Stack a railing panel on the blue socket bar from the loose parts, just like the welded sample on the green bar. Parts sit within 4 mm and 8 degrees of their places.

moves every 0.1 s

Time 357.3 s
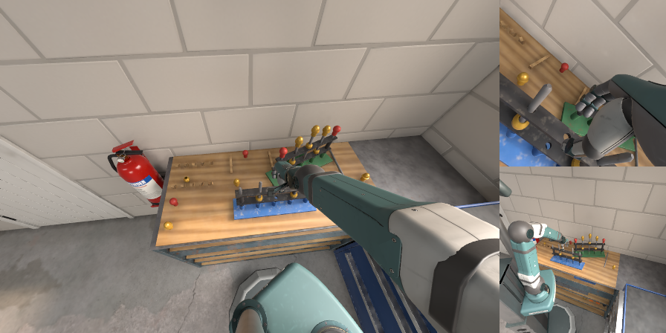C554 R527638327496600500487499599047t515516624i524578625m506578626e549533229 E553554

R486505531504490494500
R481510540505487493500
R478513544506486492500
R477515545506485492500
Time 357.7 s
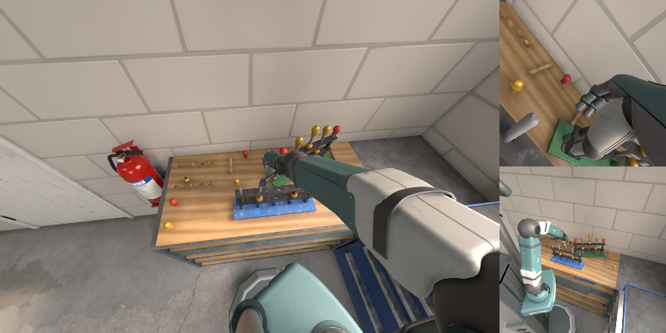C554 R521640341505600506471496596048t515515624i524578625m506579626e545537243 E553554

R478517545507485491500
R478517544507485491500
R477517544508485491500
R477518545508486491500
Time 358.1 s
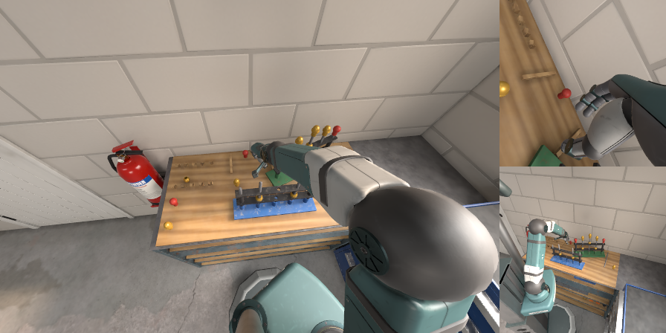C554 R512647360516597517450493587048t515515624i524578625m506579626e539547260 E553554

R477519545508486490500
R478519544508486490500
R478520543508486490500
R479521543508486489500
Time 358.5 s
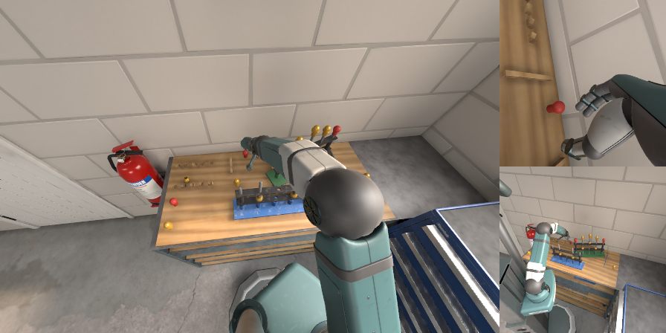C554 R502656381526591532431494572048t515515624i524578625m506579626e533560275 E553554

R480522541507487489500
R481523538507488490500
R485521529506490492500
R490518520504493494500
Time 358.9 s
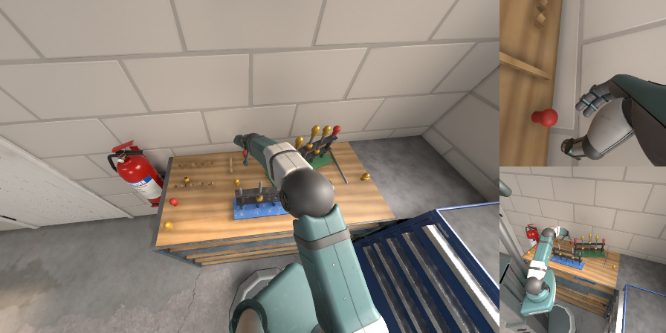C554 R495665397532584544419499559048t515515624i524578625m506579626e528577285 E553554

R495516511
R498515504
R499509500
R499503499501500500500
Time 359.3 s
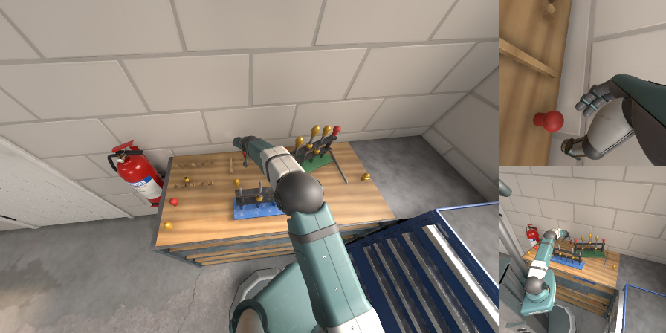C554 R494670400533582547418500557048t515515624i524578625m506579626e527583288 E553554

hold
hold
R500506500
R500514500
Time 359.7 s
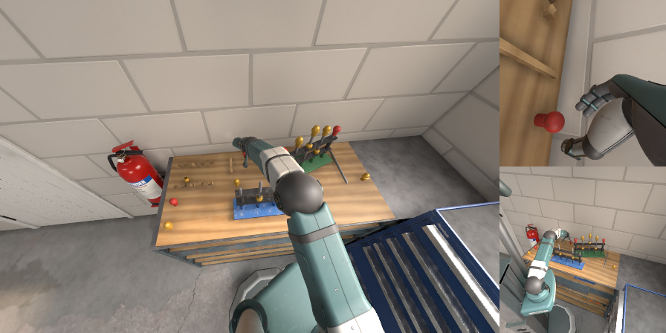C554 R494671400532582547417500556048t515515624i524578625m506579626e527584288 E553554

R500520500
R500521500t500505500i500495500m500494500
R501518499
R500512499t500505500i500495500m500494500
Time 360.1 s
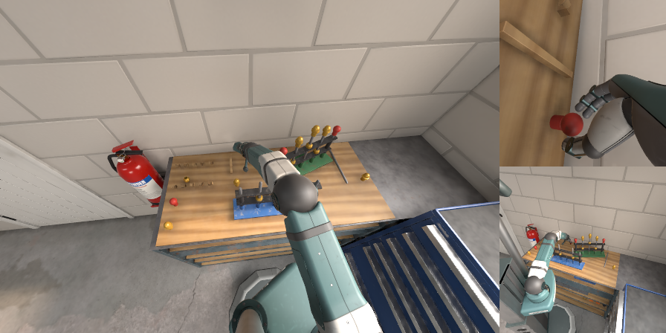C554 R494680400532582547417500556041t515518625i524574625m506575626e526589290 E553554

R500507499t500505500i500495500m500494500
Rt500504500i500495500m500494500
Rt500504500i500495500m500494500
Rt500505500i500495500m500494500
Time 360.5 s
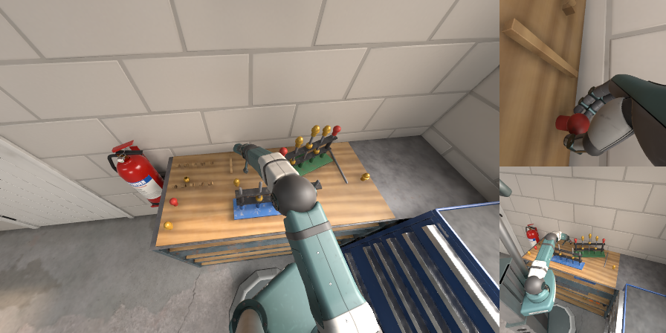C554 R494681400532582547417500556030t515523625i524569625m506568626e526590290 E553554

Rt500505500i500495500m500494500
Rt499500500i500495500m500499499
Rt500499500i500494500
Rt500506499i499498499m500496498
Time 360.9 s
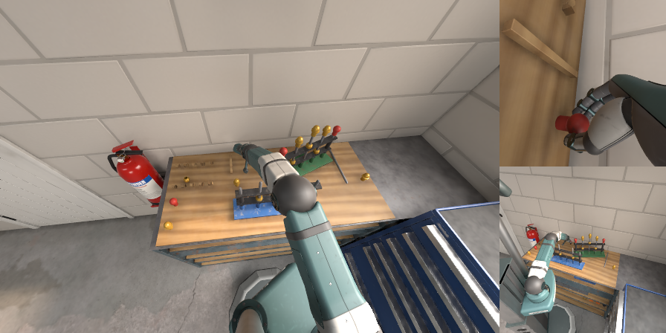C554 R494681400532582547417500556027t515523625i524565626m506566626e526590290 E553554

R500498500t501514497i499496499m500492498
R500489500t501518496i499496498m500491498
R501478499t501515496i499494498
R503471494t500515497i499493498m500491497
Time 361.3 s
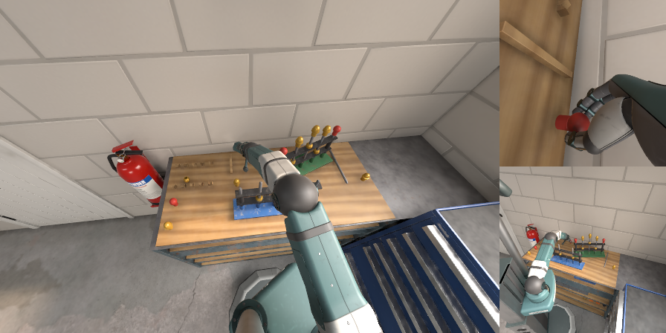C554 R494677400532582547417500556023t516526624i524564625m506565626e526587289 E553554

R506469488t500516496i498492498m500490496
R512464479500501500500t501517495i498491497m499489495
R516460470499501500500t501518494m499488495
R519459465499502500500t501518495
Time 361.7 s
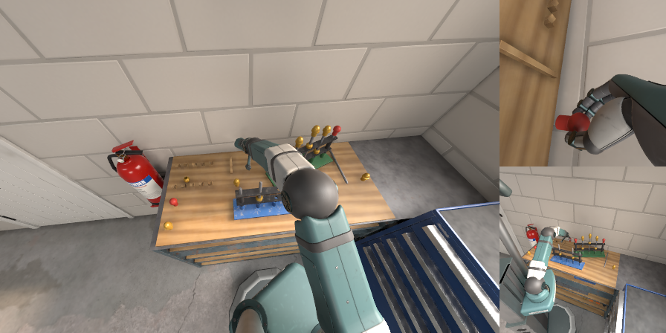C554 R498663392533582547418500557023t516527624i524564625m506565626e529571282 E553554

R520459464499502500500m500489496
R522461464498502500500
R524462464498503500500
R526463463499503500500
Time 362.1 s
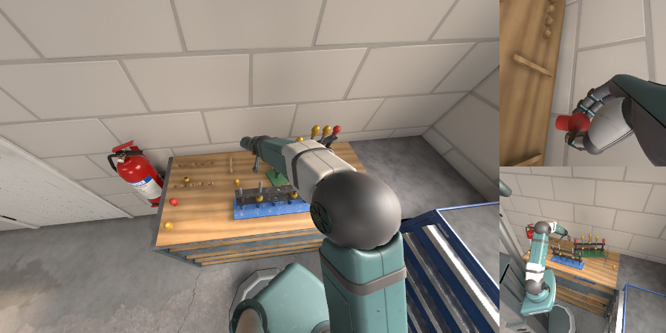C554 R507647377534582545420500559022t516527624i524563625m506565626e535553267 E553554

R528465463499504500500
R532469463499505500500
R535472464499505501500
R538475465499506501500
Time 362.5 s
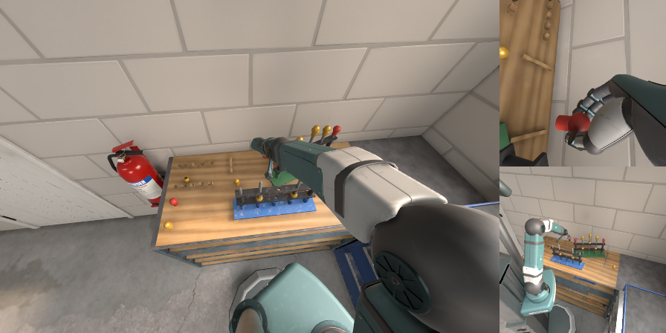C554 R517635363535583544422499563022t516527624i524563625m506565626e542540250 E553554

R541478465500507501500
R544481466500508501500
R546484468500509500500
R548488469500509500500
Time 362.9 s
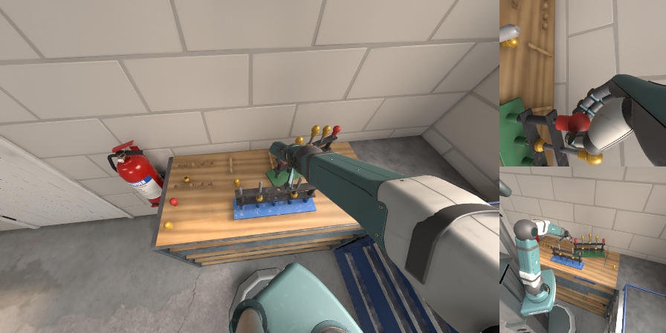C554 R536625347539583540431498572022t516527624i524563625m506565626e549534233 E553554

R550492470500510499500
R551496473500510498500
R550500476499510498500
R544502481499509498500
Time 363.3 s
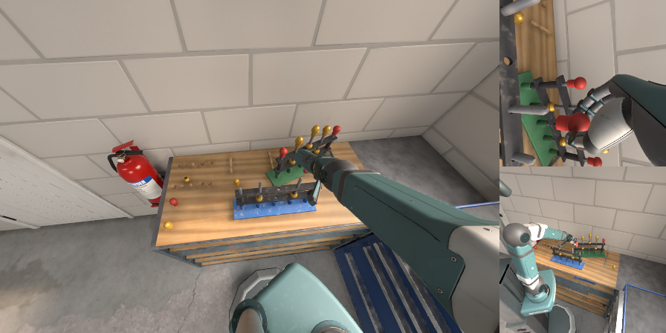C554 R556624335545582535441498581022t516527624i524563625m506565626e551532221 E553554

R536504485499507498500
R523508491500504498500
R512511496
R506508499
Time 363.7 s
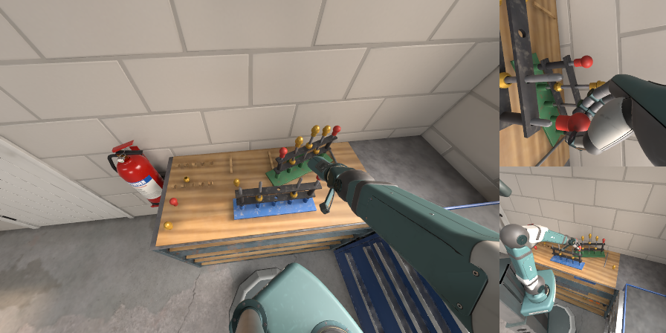C554 R565627331549582532446499584022t516527624i524563625m506565626e552532219 E553554

Rt500518495
hold
hold
R501503500502501500500
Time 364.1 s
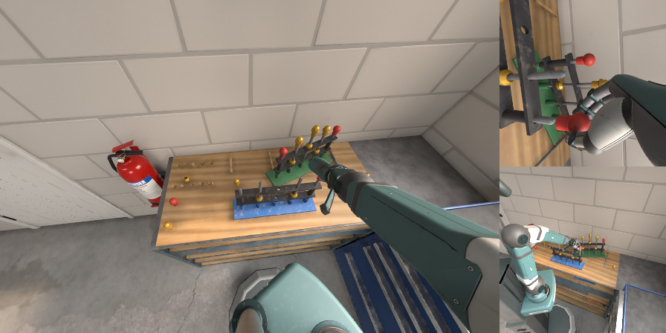C554 R566628331549581531447500584022t515527624i524563625m506565626e552532220 E553554

R501506501503501501500
R501508500503501501500
R501509500
R500510500
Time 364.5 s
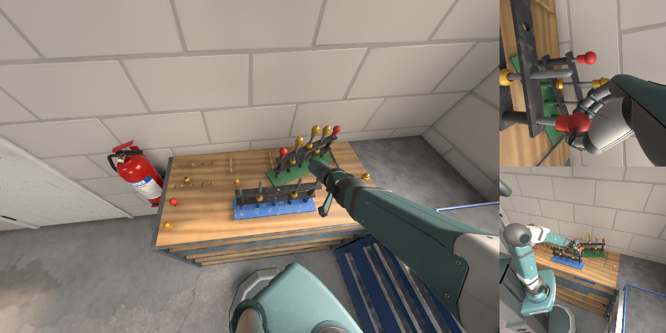C554 R566631331549581533448496585022t515527624i524563625m506565626e552532222 E553554

R500510499
R500509499
R500508498
hold
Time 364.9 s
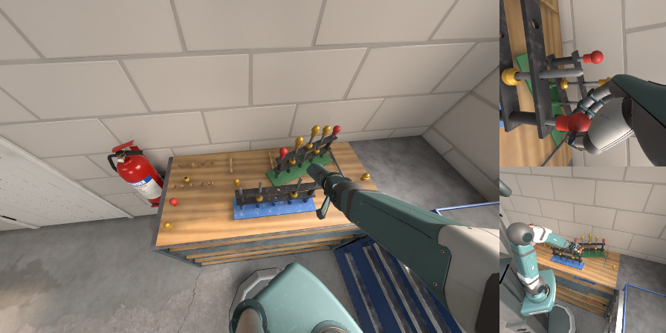C554 R566635331549581533448496585022t515527624i524563625m506565626e552532225 E553554

hold
hold
R500501500t500509498i500496499m500495498
Rt499500500i500499500m500499500
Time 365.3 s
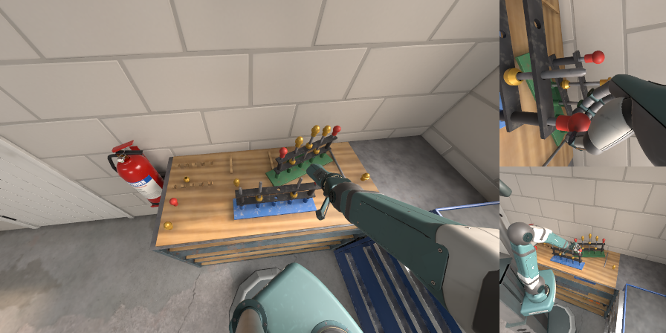C554 R566636331549581534448496585022t515527624i524563625m506565626e552533225 E553554

Rt500498500i500502500m500502500
Rt500496500i500505500m500504500
Rt500490500i500512500m500512499
Rt500488500i500513500m500514499
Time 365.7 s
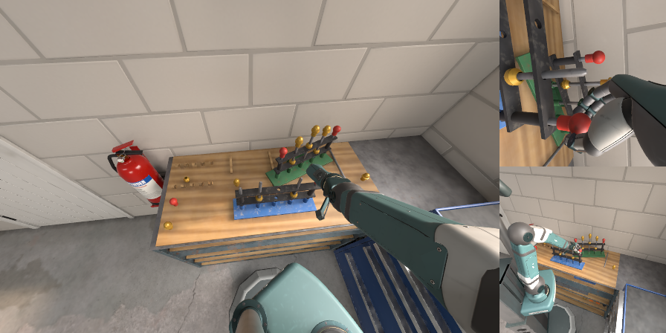C554 R566636331549581533448496585032t515522624i524568625m506569626e552533225 E553554

Rt500493500m500510500
Rm500503500
hold
hold
R503498502500501500500
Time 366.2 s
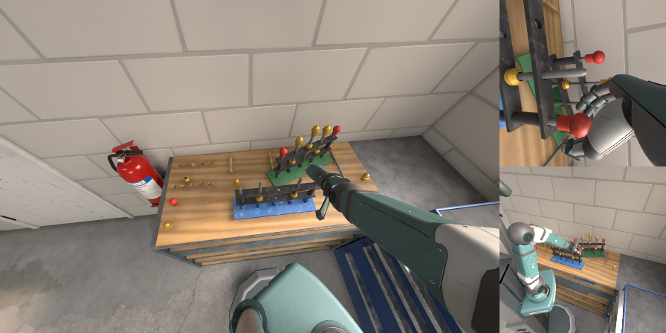C554 R566636331549581533448496585048t515515624i524578625m506579625e553533225 E553554

R509495505500502500500
R513494507500503500500
R513494508500503500500
R510496506
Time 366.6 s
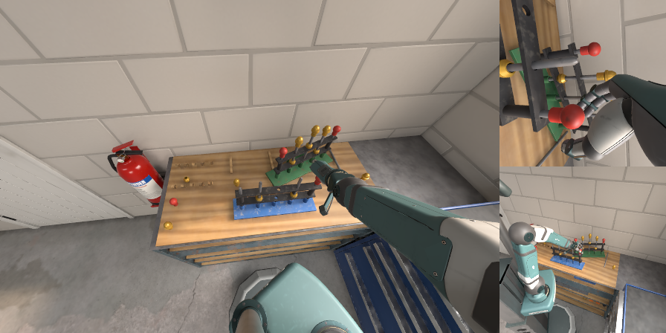C554 R570634333550581532451496587048t515515624i524578625m506578625e553533226 E553554

R506498503501501500500
hold
R500500499500500500500
hold
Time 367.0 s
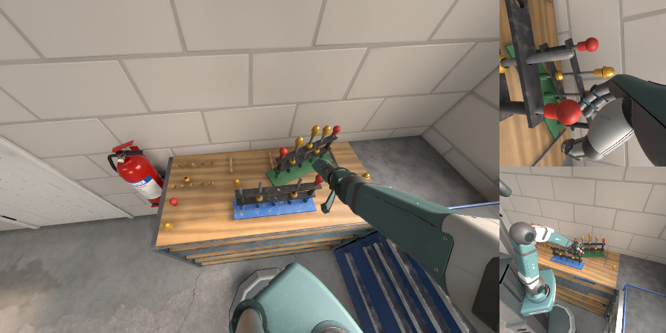C554 R572633334550581532452496587048t515515624i524578625m506578625e553533227 E553554

hold
R500492500t500501500i500499500m500499500
R502486501500501500500
R509489503500504502500
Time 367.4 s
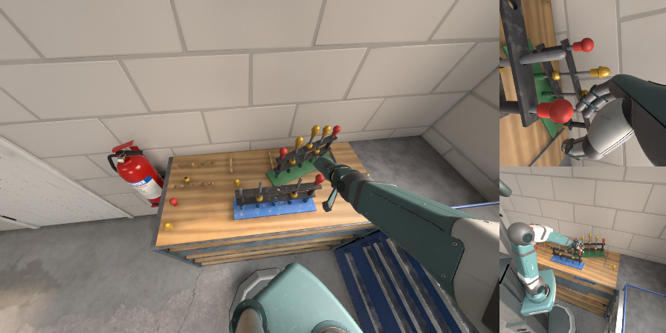C554 R572630334550581531452496587047t515516624i524578625m506578625e553532225 E553554

R518498507500508504500
R528506512499511507500
R536510515499514508500
R540513516500516509500
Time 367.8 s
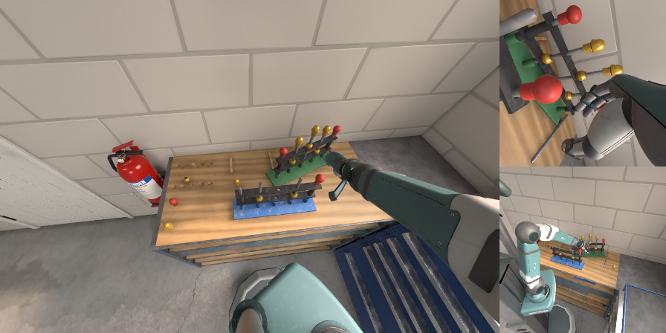C554 R584633339546586522469493595047t515516624i524577625m506577625e555534231 E553554

R542515517500517510500
R543515517500516510500
R544516516500516509500
R544517515500516509500
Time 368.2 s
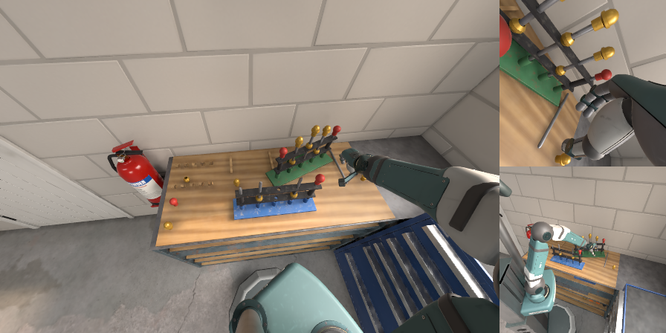C554 R599639345538592512491491599047t515516624i524577625m506577625e562538244 E553554

R544518516500516510500
R544519516501516510500
R545519516501516510500
R545520515501516510500
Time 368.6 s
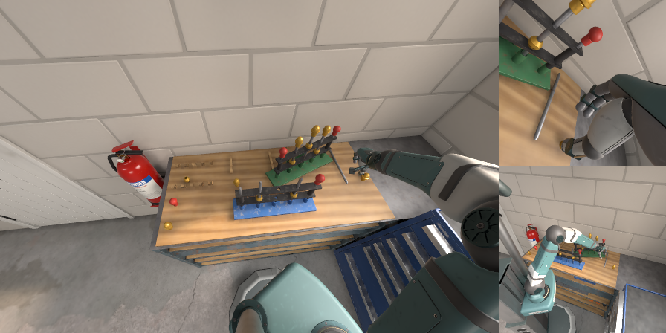C554 R619648353524597504519492598047t515516624i524577625m506577625e572546256 E553554

R545521515501516510500
R544522515501516509500
R544523514501516509500
R543524513501515509500
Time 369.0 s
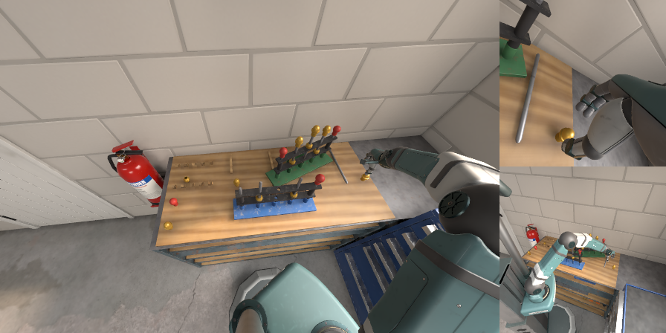C554 R636657359510600500542496591047t515516624i524577625m506577625e582557266 E553554

R540524512501515509500
R532522509501512507500
R524519506501509505500
R513517503
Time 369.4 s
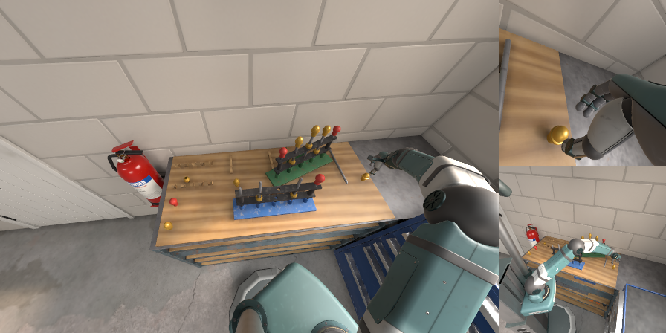C554 R648666363500600500556500583047t515516624i524577625m506577625e591570273 E553554

R505516501
R501510500
hold
hold
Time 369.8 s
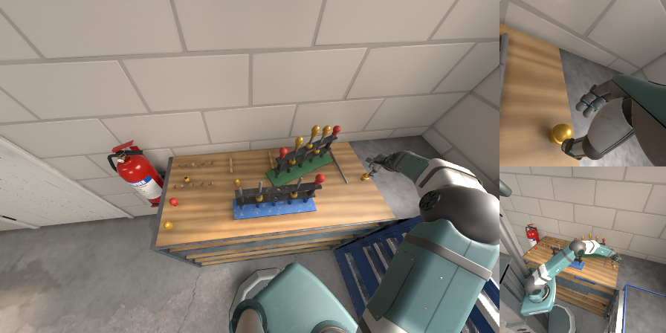C554 R648670363500600500556500583047t515516624i524577625m506577625e592573274 E553554

R500509499
R500520499
R500530499
R501532500t500505500i500496500m500495500
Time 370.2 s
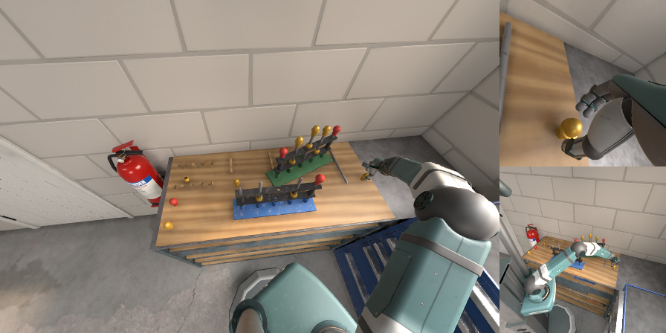C554 R648679363500600500556500583046t515516624i524577625m506577625e594577276 E553554

R500527500
R500519500i500496500m500495500
R500509500t500504500i500496500m500495500
Rt500504500i500496500m500495500
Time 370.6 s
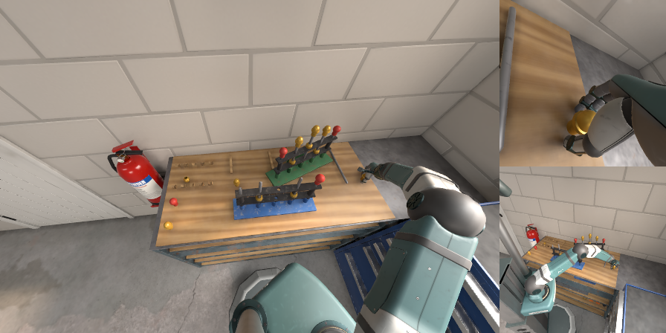C554 R649686363500600500556500583035t515521624i524572625m506571625e595582278 E553554

Rt500504500i500496500m500495500
Rt500504500i500496500m500495500
Rt500504500i500496500m500495500
Rt500504500i500496500m500495500
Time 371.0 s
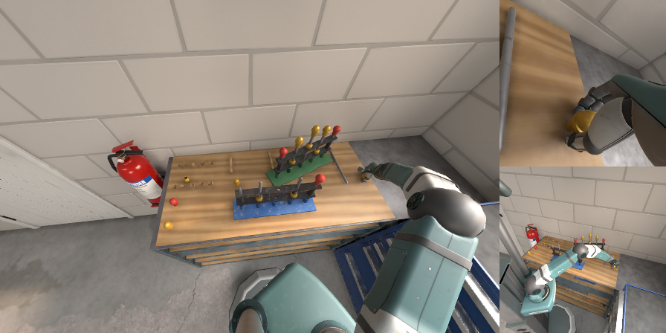C554 R649686363500600500556500583025t515526624i524567625m506565625e595582278 E553554

Rt500504500i500496500m500495500
Rt500505500i500496500m500495500
Rt499500500i500496500m500495500
Rt500499500i500496500m500497500
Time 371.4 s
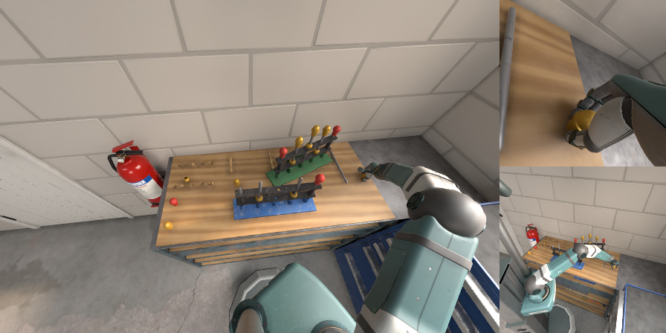C554 R649686363500600500556500583019t515528625i524562625m506560626e595582278 E553554

Ri500496500m500500499
Ri500496500
R500499499
R500490499t500509498i499498499m500495499
R499481500t501515496i499495498m500492498
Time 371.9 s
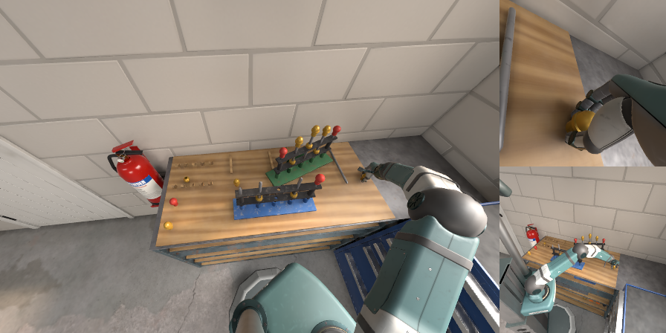C554 R649685363500600500556500583019t515526625i524560626m506561625e595581277 E553554

R495474499t502519495i499493497m500491497
R489472497500499500500t501515496
R478470494500498500500t501516495
R467468491500496500500t501517495i498492497m499491496
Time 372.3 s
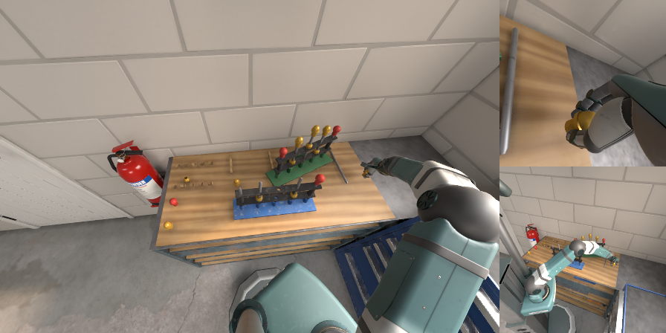C554 R645675362500600500555499583015t515529624i524560625m507559625e591571274 E553554

R459467489500495500500
R457468489500495500500
R456469489499495501500
R455469489499494501500
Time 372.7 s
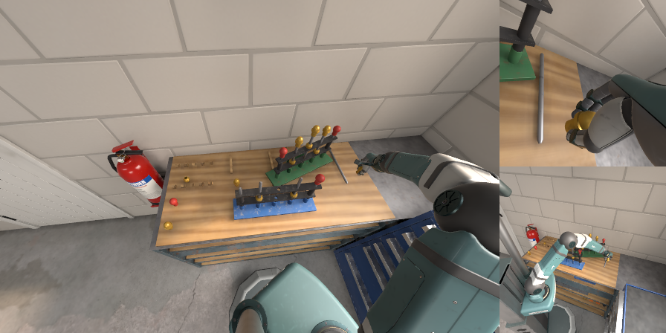C554 R627660357501600501549499587014t515530624i524560625m506559625e581557266 E553554

R454469489499494500500
R454470490500493500500
R454470490500493500500
R454470490500493501500
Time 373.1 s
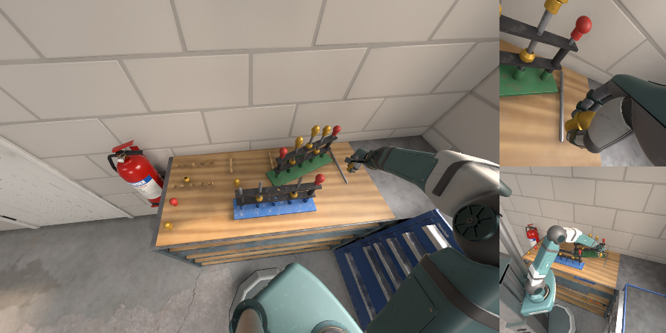C554 R608648352501600501540498592014t515530624i524560625m506559625e570546256 E553554

R454470490499493501500
R453471490499492501500
R453471489500492500500
R452472488500492500500
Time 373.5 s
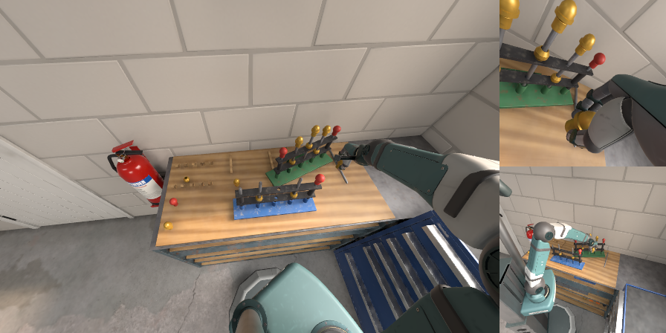C554 R590636347501600501530498595014t515530624i524560625m506559625e561538245 E553554

R452473487500491500500
R451475486499491500500
R451478484499491501500
R451482480499491501500t502517495m499490495
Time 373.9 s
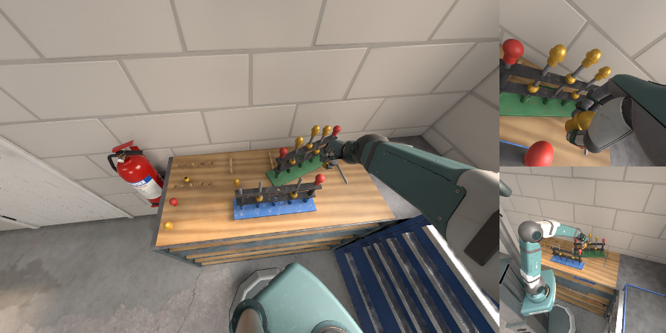C554 R573626342501600501519498598014t515530624i524560625m506559625e555534233 E553554

R451487477499490501500
R454492476499490500500
R461496479499492500500
R470499484499494501500
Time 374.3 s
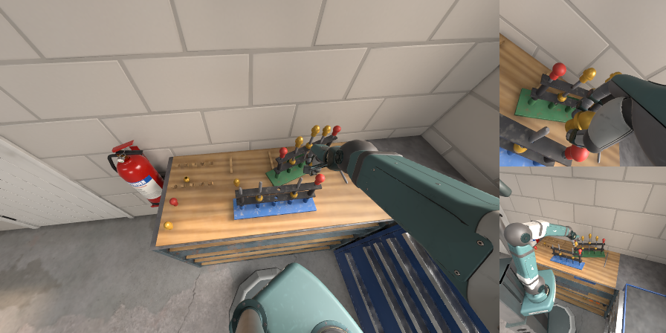C554 R553622331501600501504499600014t516530624i524560625m505558625e552532222 E553554

R481505491499496501500
R490509496
R495507499
R498502500
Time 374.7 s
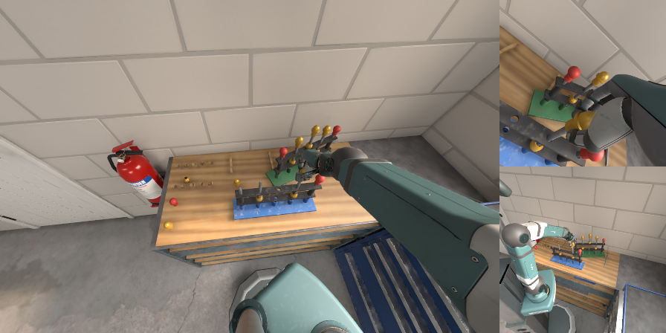C554 R548624328500600500500500600014t516530624i524560625m505558625e551532220 E553554

hold
hold
R500499500501497498500
R499499500502495496500
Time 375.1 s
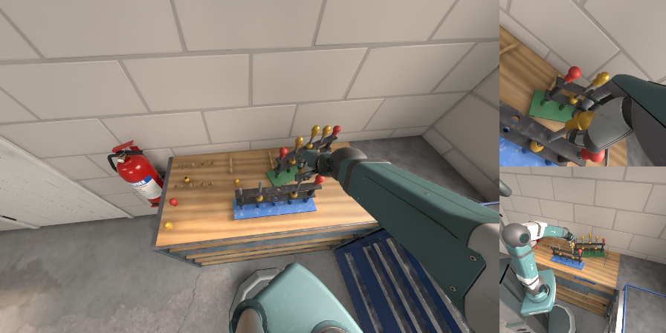C554 R548624328501600500499500600014t516530624i524560625m505558625e551532220 E553554

R499499499503493495500t500516495
R499499499504493495500
R499499500504493495500
R499500500504493495500
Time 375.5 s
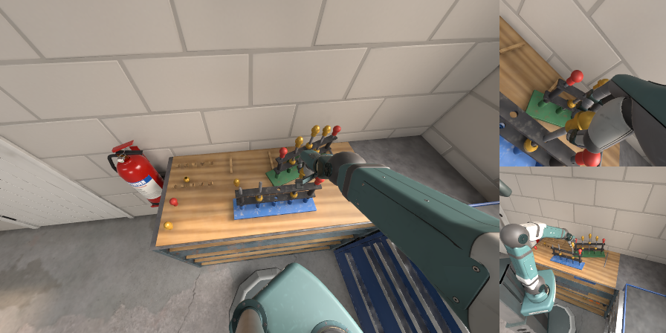C554 R548624329508600506489495599014t515530624i524560625m505558625e551532219 E553554

R500500499503493495500
R500499499503494496500
hold
R499499500500499499500
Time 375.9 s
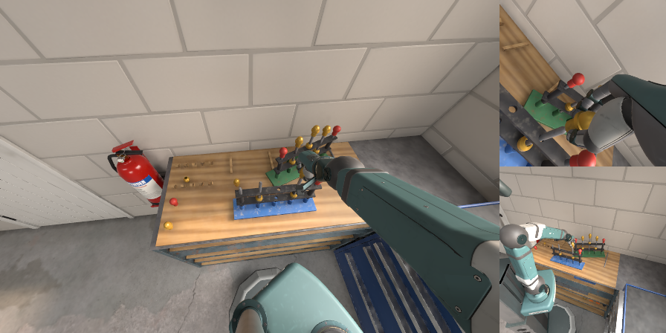C554 R548624329513599511481492598014t515530624i524560625m505558625e551532218 E553554

hold
R500500500500500500500
hold
hold
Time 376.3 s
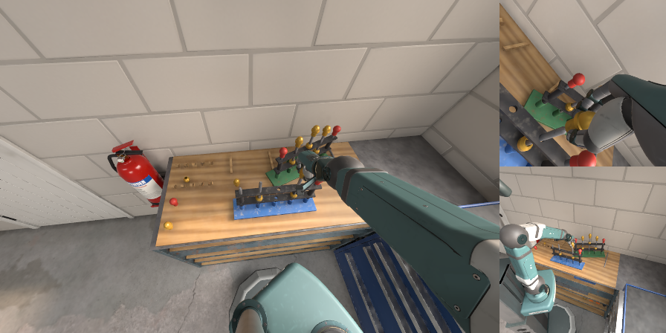C554 R548624329513599510481492598014t515530624i524560625m505558625e551532218 E553554

R500503499501499500500
R500508498502499499500
R500511498
R500511499
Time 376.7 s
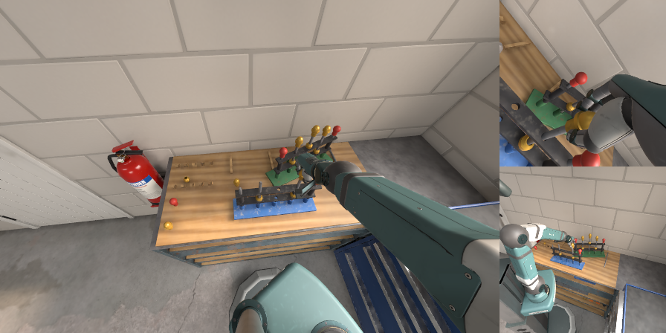C554 R548627328514598512480491597014t515530624i524560625m505558625e551532219 E553554

R500511500
R500510500
R500505499
hold
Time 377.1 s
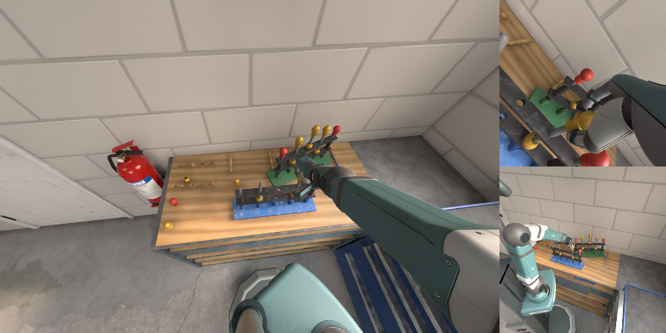C554 R548631328514598512480491597014t515530624i524560625m505558625e551532221 E553554

hold
R500500500
Rt500512497i499494498m500492496
Rt500504499i500498499m500497499
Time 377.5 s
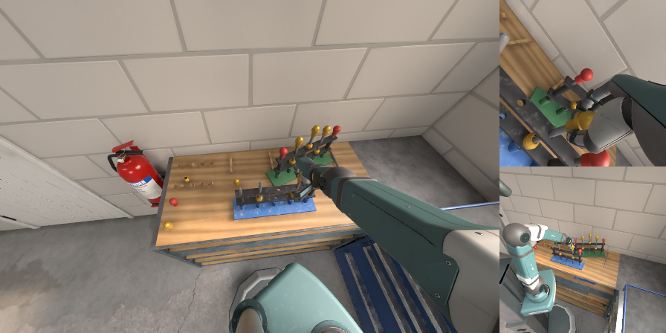C554 R548632328514598512480491597014t515530624i524560625m505558625e551532221 E553554

Rt500499500i500501500m500501500
Rt500497500i500503500m500503500
Rt500495500i500505500m500505500
Rt500485500i501517500m500519500
Rt500488500i500515500
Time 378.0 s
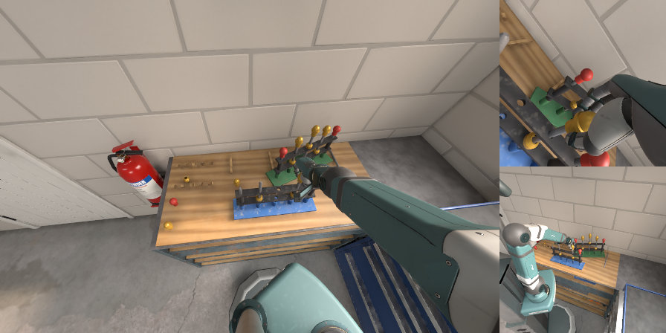C554 R548631328514598512480491597028t515523624i524566625m505565625e551532221 E553554

Rt500493500m501512500
Ri499503500
hold
R501499500
